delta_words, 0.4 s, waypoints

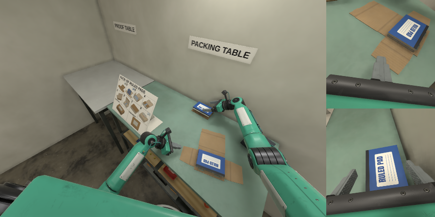R 348 608 659, -60 58 55, 68 1 73, 110. L 93 643 340, 81 57 11, 14 0 -99, 0. Base. Camera 1592, 0 69 72, 100 0 0

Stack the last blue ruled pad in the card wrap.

R left 17 down 31 away 25 tipaway 0 L away 1 B500500500
